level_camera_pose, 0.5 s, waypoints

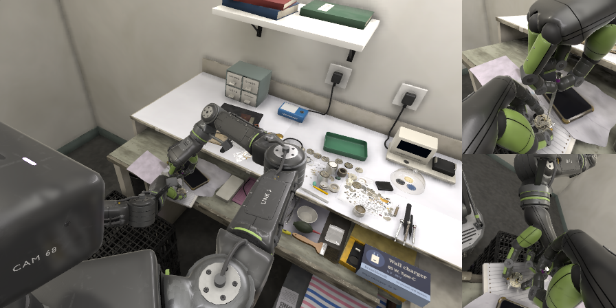R -113 653 606, -11 99 -3, -81 -11 -57, 0, tips 18 37 106, 19 52 107, 7 45 63, -11 43 56, -22 42 51. L -118 709 597, 56 72 41, 50 10 -86, 13, tips 16 -26 125, 16 -65 125, 7 -43 71, -9 -40 63, -21 -39 57. Camera 1544, 5 67 74, 100 -7 0
R472663402489599497419489443000t500500500i500500500m500500500r500500500l500500500 L471677399556572541550510414013t500500500i500500500m500500500r500500500l500500500

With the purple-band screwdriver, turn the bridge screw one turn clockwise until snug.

R472663402489599497413489451000t500505498i501496498 L471677399556572541550510414000t500497500i500503500
